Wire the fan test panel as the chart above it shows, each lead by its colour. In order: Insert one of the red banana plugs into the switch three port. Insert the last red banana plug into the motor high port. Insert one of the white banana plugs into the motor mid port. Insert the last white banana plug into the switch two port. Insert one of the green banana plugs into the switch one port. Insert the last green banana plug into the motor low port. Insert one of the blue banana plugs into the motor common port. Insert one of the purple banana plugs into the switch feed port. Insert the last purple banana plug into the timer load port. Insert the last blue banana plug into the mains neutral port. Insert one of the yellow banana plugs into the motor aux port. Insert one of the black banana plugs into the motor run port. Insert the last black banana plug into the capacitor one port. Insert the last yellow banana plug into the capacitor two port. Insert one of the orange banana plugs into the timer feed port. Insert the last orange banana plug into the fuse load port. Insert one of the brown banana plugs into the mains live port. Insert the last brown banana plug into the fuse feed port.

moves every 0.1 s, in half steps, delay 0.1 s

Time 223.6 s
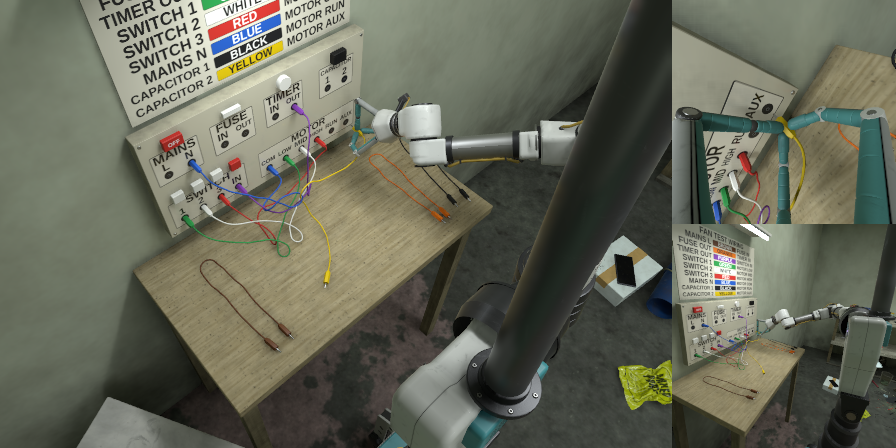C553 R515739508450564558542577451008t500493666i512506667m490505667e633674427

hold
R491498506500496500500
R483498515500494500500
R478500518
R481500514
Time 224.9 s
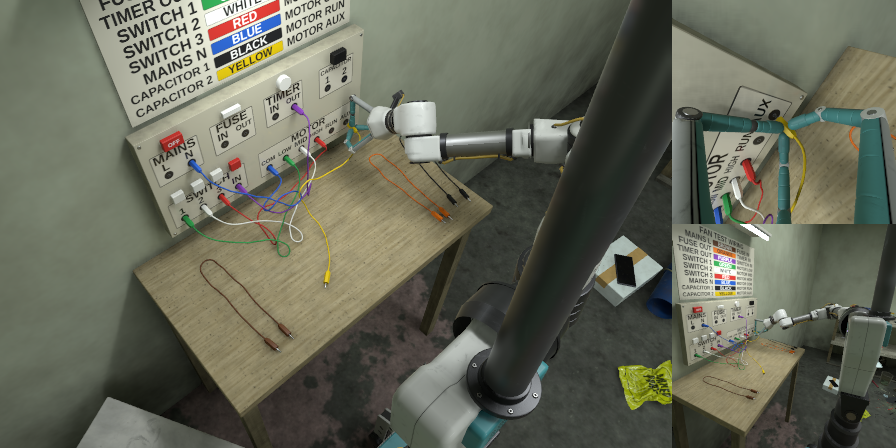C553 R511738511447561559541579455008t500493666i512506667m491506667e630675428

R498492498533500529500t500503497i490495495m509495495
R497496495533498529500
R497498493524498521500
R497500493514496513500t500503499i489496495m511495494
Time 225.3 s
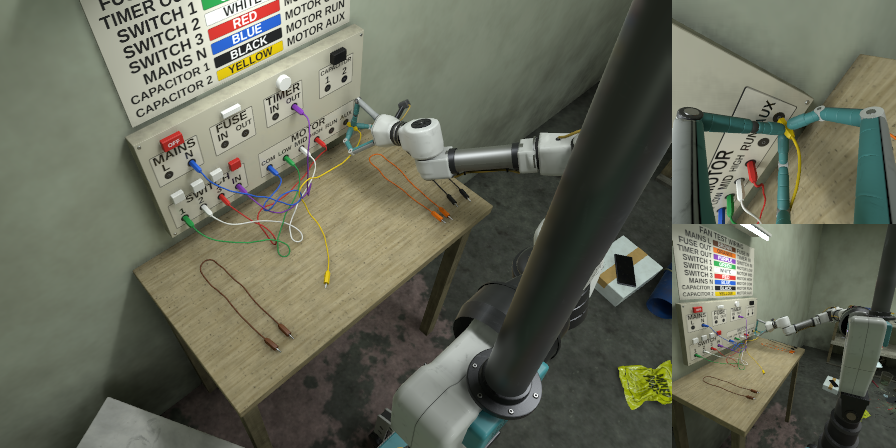C553 R511737512440542567529591469006t500495663i512504666m490504667e634681425

hold
hold
hold
R498496498i488496495
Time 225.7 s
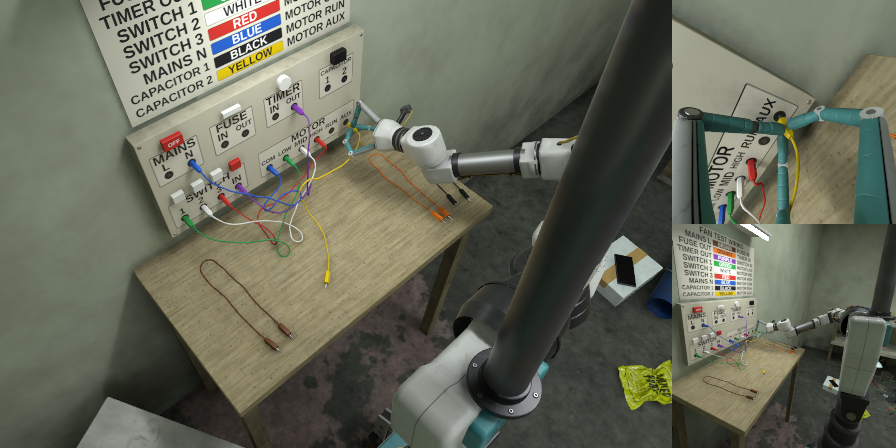C553 R511737512438539568527592471006t500496664i512505666m490504667e634682425

hold
Rt500504499i488495495m512495494
R498492500t500506497i485493493m515493492
R498488500i485493492
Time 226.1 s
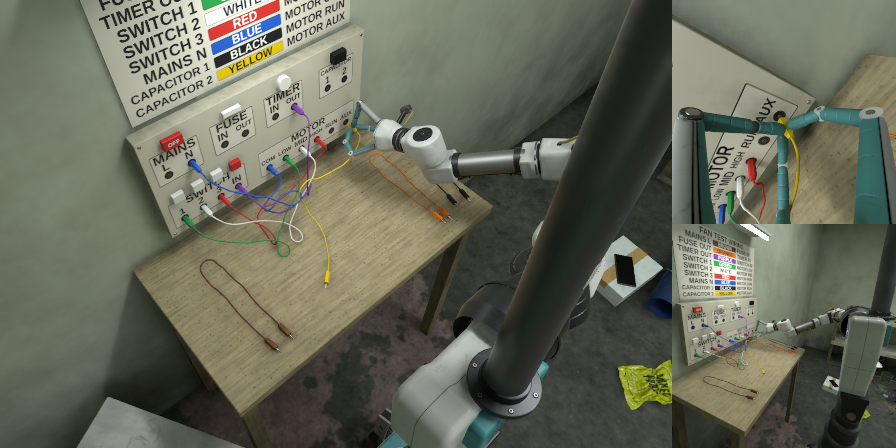C553 R511737512438539568527592471006t500496664i512505667m490504667e634682425

R498488502i484493492m516493491
R495490503
R493494505
R490496508
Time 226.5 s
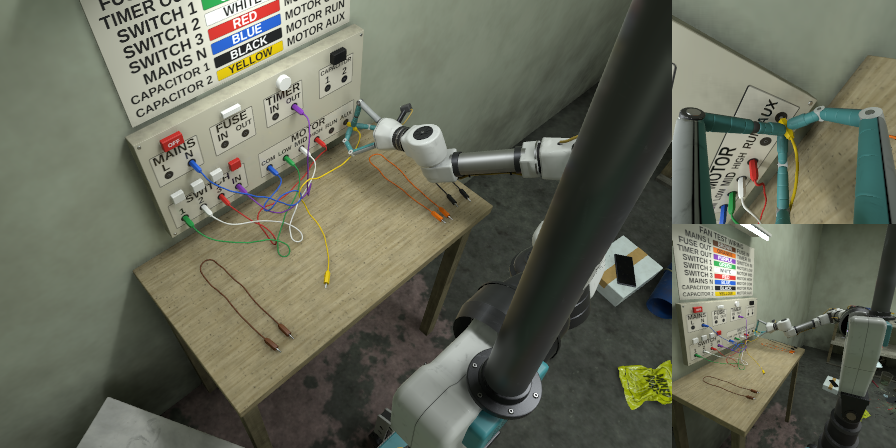C553 R511736512438539568527592471005t500497663i512505667m489504667e634682425

R490496510
R491494513
R492494511
R493494507
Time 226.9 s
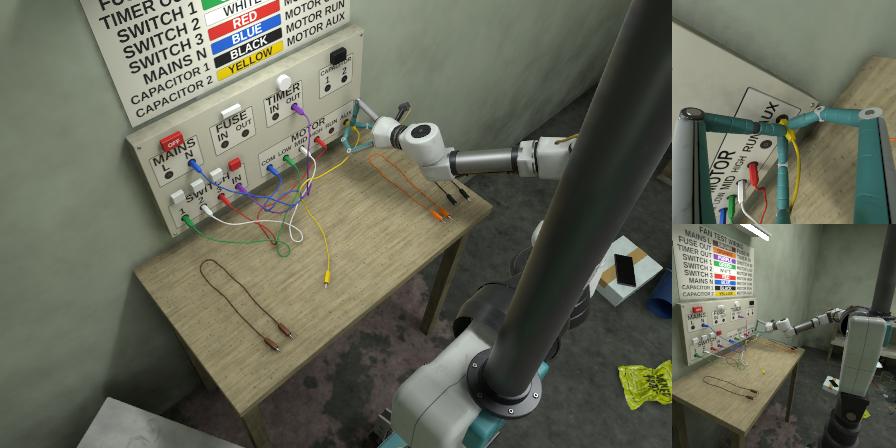C553 R510736513437539567527592471005t500498662i512505668m489504668e633683425

R491496504
hold
hold
hold
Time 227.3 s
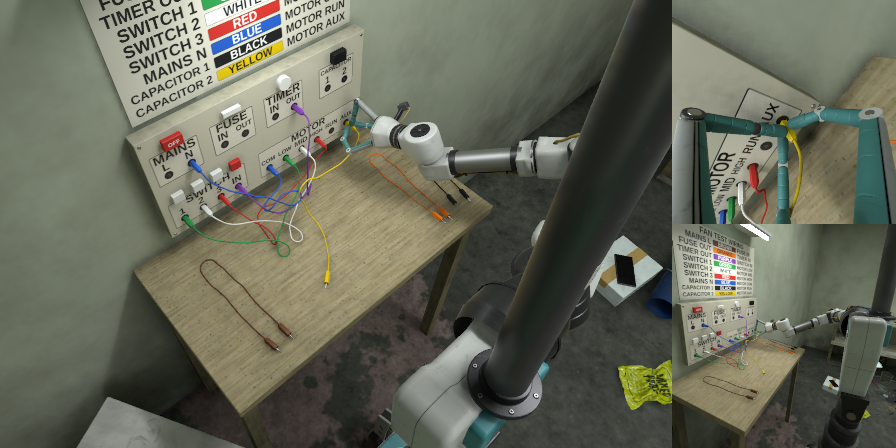C553 R509736514437539568527592471004t500499661i512506668m489505668e632683426

hold
R498494500t500502500i485492491m516492490
R500494498502502502500t500496503i491496494m509496494
R506494491510502510500t500489506i498500498m501501498e507512493
R511496486521504519500t500485506i502503499m497504499e513524488
R517502479530502524500t500489504i503504501m497505500
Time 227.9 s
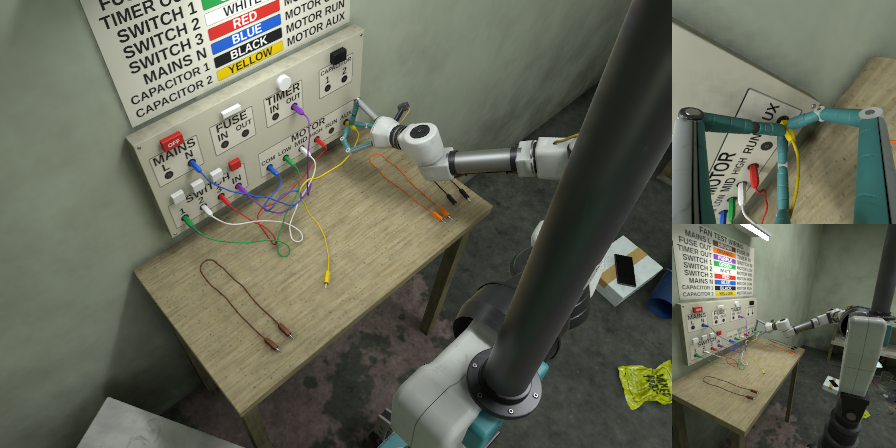C553 R510736514437536569524593473010t500491666i511505667m488505668e633684425

R519508475533502527500t500495501i503503501m497504500
R515510477533500529500
R510508480533500529500
R503504484524500523500m500499500
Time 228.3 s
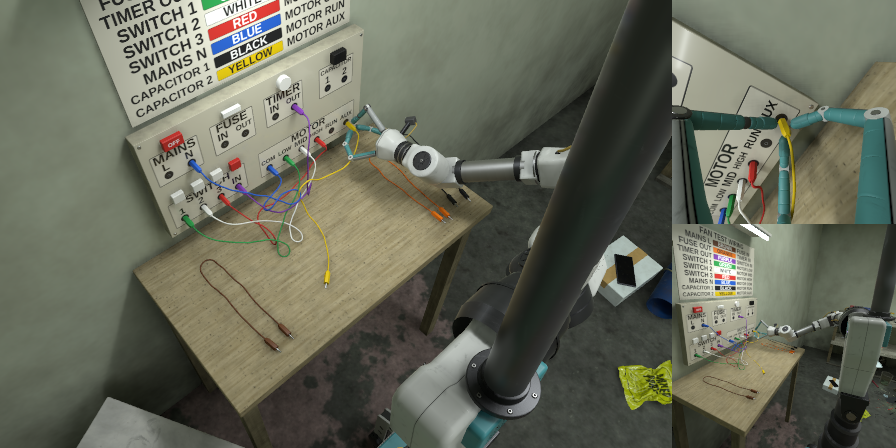C553 R512736512435515575510599489021t500483668i514509668m485509668e634690423

Ri500499500
Rm501499500
hold
hold
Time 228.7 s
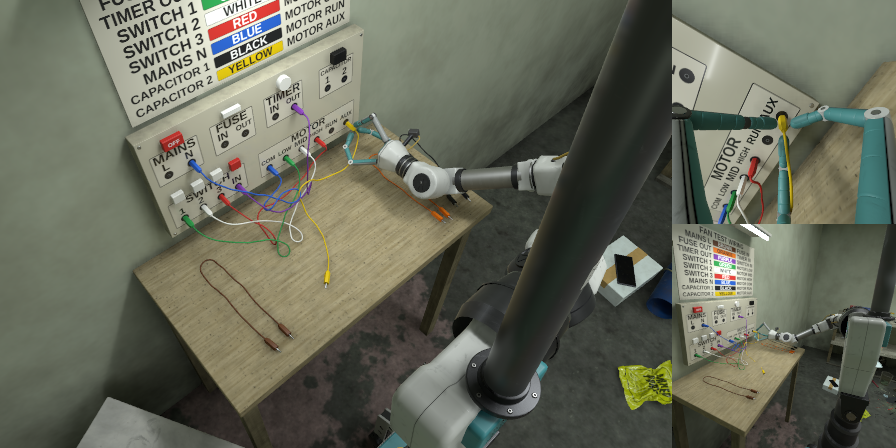C553 R513735511434504575502600497020t500483667i515508668m486508668e633692423

hold
R498494498t500505500i495498500m504498500
hold
R498492498t500505500i495498500m504498500
R498492498t500505500i495497500m504497500
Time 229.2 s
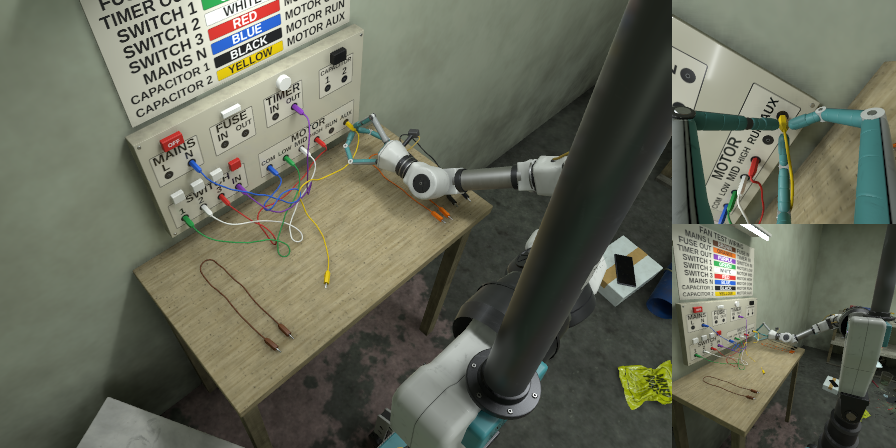C553 R513735511434504575502600497011t500488667i510506668m489506668e633692423

R498492500t500505500i495497500m504497500
Rt500505500i499500500m501500500
R495492503t500504498i494497497m506498497
R493494507t500513491i484491489m517491489
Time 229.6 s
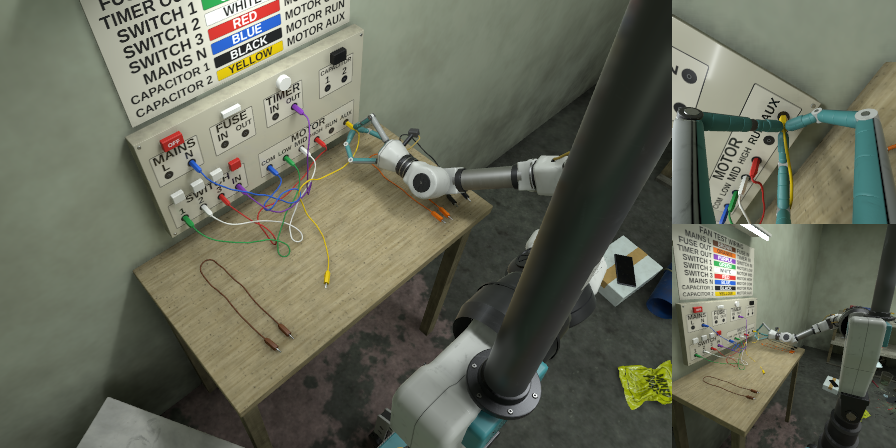C553 R513735510434504575502600497006t500492668i508505668m490505668e633692423

R489494512t500520484i474485480m526485480
R486494518t500522483i471483477m529484478
R486492518
R485490513
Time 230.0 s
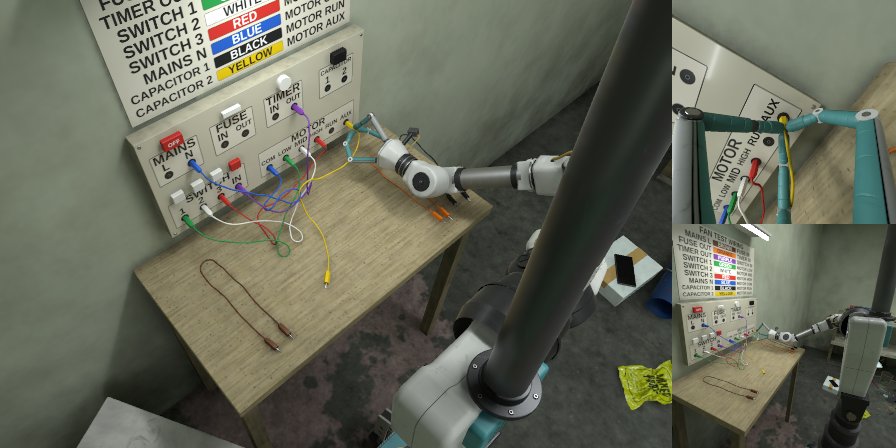C553 R512735511434504575502600497005t500494666i508506667m490506666e632693423

R486492509
R487494505t500517488i474484482m526485483
R488498508t500514491i478486485m523487486
Rt500511493i481488488m519488489
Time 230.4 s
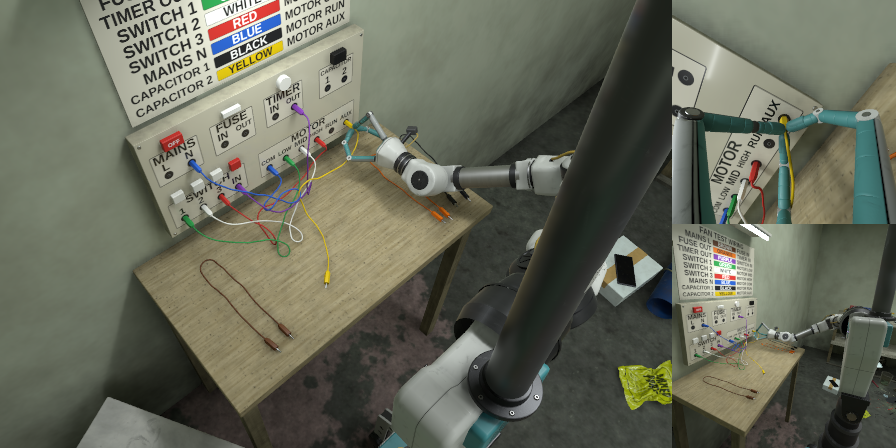C553 R512735512434504575502600497004t500495664i508506667m490506666e632693424

R490498508t500509496i484490491m516491492
Rt500506498i488493494m512493495
Rt500503500i492495497m509496497
Rt500502501i493496498m507497498
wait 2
R493496505t500501500i495498498m505498499
R496496501t500494501i502501500m499501500
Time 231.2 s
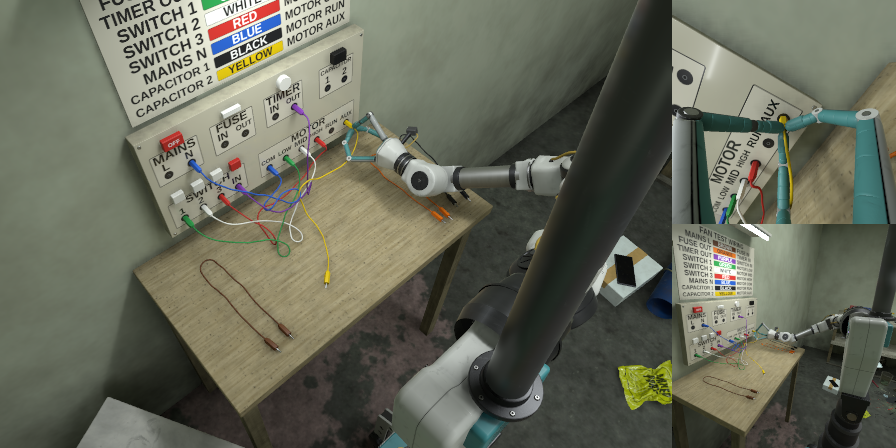C553 R512735512434504575502600497005t500493666i508504667m490505666e632693424

R498496500t500487502i509505501m492505501
R501496496t500485502i511507501m490507501
hold
R507494487m495504500
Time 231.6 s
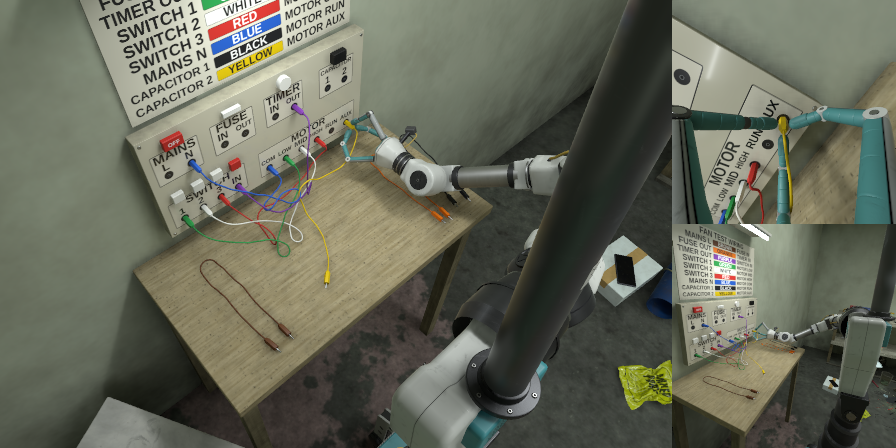C553 R511735512434504575502600497028t500479668i517510668m483510667e632693424

R519486475499502496500m497502500
R537476459496504489500
R566462438489512473500
R587456422480518459500
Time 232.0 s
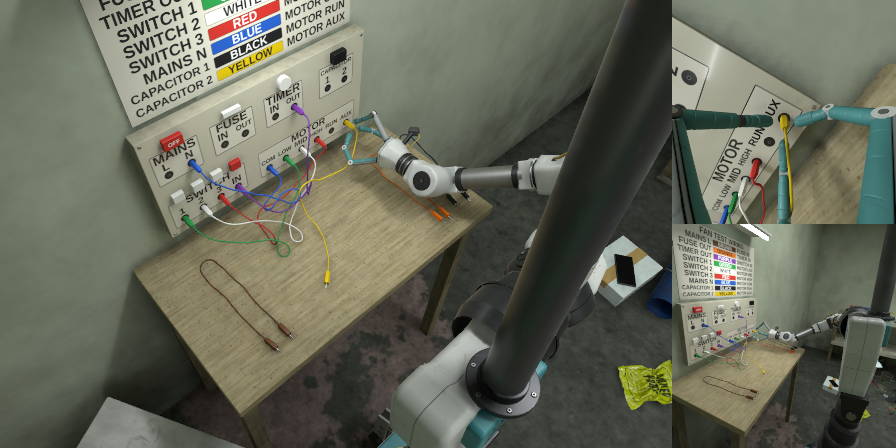C553 R514734510435505576504600496033t500477668i519511668m479512667e635691422

R598458418470522447500m501500500
R600466422463522441500m501499500
R598476428457524442500
R599488433441534457500m501499500
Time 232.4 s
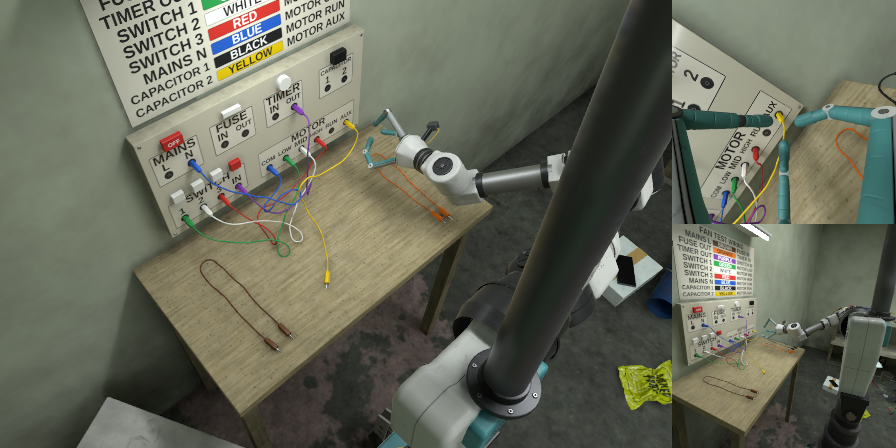C553 R531728498450533580529594480033t500477668i519511668m480512667e649674414

R599494434425548479500
R594500440416566499500
R586502446418578512500
R577506454423586519500
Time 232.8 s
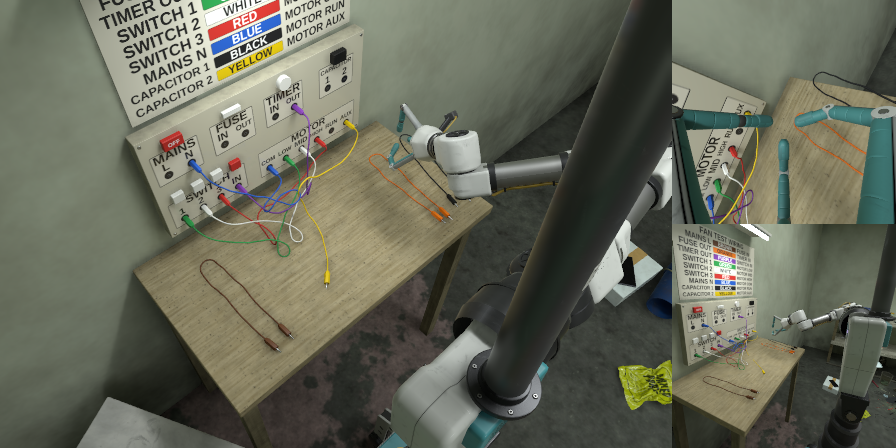C553 R547729489474566571527575440032t500477668i519511668m480511667e652668411

R569506463430594522500
R562506468436598522500
R559508473443602521500
R556510477448606516500
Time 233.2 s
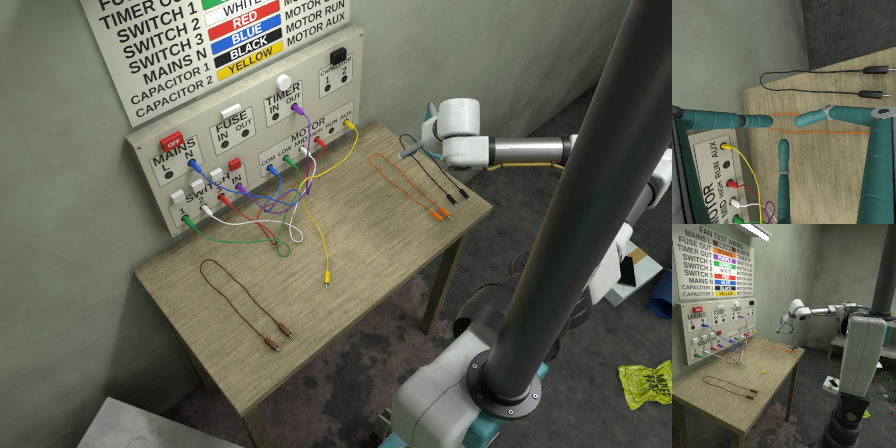C553 R559732483492585552489551415032t500477668i519511668m480511667e650669414

R553512478452608513500
R551512482458610508500
R548514483460612504500e465510530
R548518485464614499500e461516529
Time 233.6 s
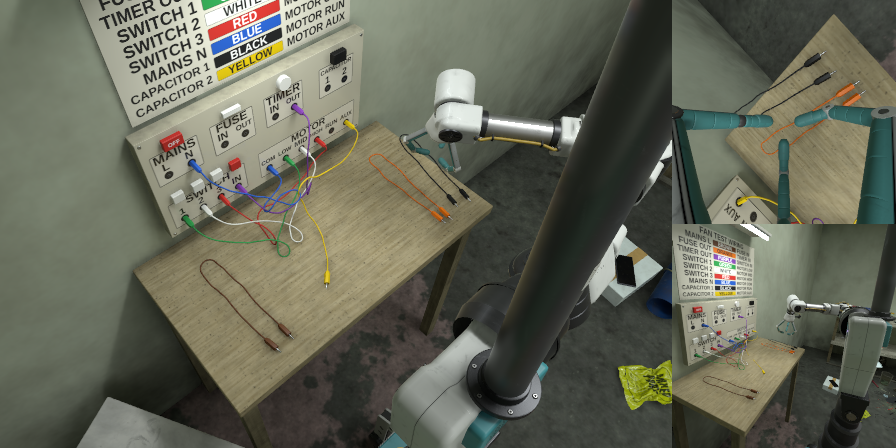C553 R569735478509597524433524430032t500477668i519511668m480511667e644672419

R548520487467614493500e461514529
R545524489470614488500
R543526488473614482500
R543528490475614474500
